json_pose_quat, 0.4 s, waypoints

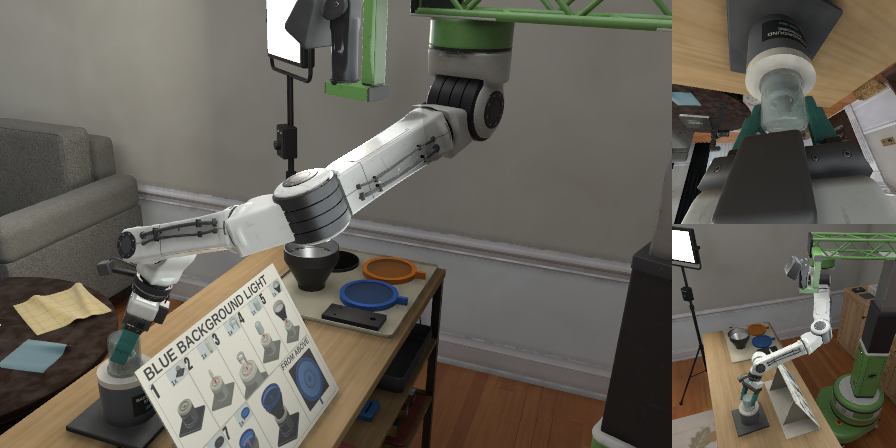R 712 501 957, 28 37 -89, -79 61 1, 58. Base. Camera -285 984 1608, 64 -68 -36, -72 -69 1
{"arm": {"position": [0.712, 0.501, 0.957], "rotation": [0.212, -0.430, 0.871, 0.110], "gripper": 0.058}, "base": [0.000, 0.000, 0.000]}

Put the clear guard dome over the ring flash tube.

{"arm": {"position": [0.713, 0.503, 0.954], "rotation": [0.197, -0.432, 0.874, 0.100], "gripper": 0.048}}
